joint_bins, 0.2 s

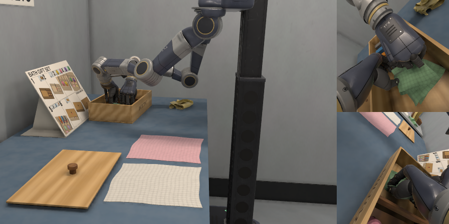R joints 35 24 -45 83 52 -89 -72, 440 -108 39, 0 0 -100, 8 100 0, 0, tips 15 37 124, 22 51 126, 6 52 126, -13 47 122, -28 49 109. L joints -10 53 -38 39 64 -70 -69, 532 -103 55, 1 0 -100, 9 100 0, 28, tips 15 -25 124, 21 -68 126, 4 -68 125, -13 -69 122, -27 -71 109. Torso joints 635. Base. Camera 101 1585 475, 9 -96 -26, -100 -9 2

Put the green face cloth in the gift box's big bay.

128 128 128 128 128 128 128 0 128 128 128 128 128 128 128 128 128 128 128 128 128 128 128 132 129 130 132 131 121 122 73 128 128 128 128 128 128 128 128 128 128 128 128 128 128 128 128 128 128 128
